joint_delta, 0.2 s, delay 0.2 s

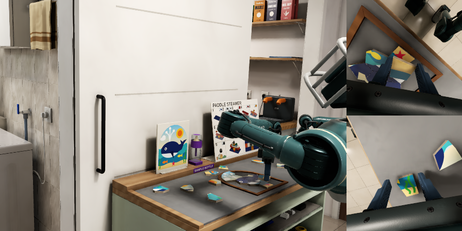R joints 114 87 -113 113 -89 90 -59, 366 -424 55, 0 0 -100, 100 -8 0, 57. L joints 102 2 -99 96 -79 81 -62, 360 -78 61, 0 1 -100, -43 90 1, 49. Torso joints 299. Base. Camera -336 1215 520, 69 -71 -15, -71 -70 4

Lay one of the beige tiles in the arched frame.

R495517499482486496411500 L485405497418495490378496 B500500500
